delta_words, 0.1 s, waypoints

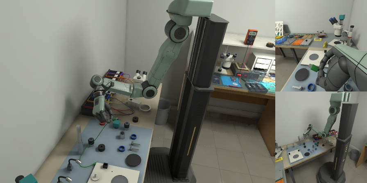R -103 786 948, 58 79 -20, -31 -2 -95, 0, tips 22 45 129, 27 62 131, 8 54 76, -13 52 67. Base. Camera 1745, 3 52 86, 100 -6 0

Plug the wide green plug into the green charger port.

R right 1 up 62 near 28 tipnear 3 cw 7 tipright 9t501507496i500492495m500500500r499500501 B500500500
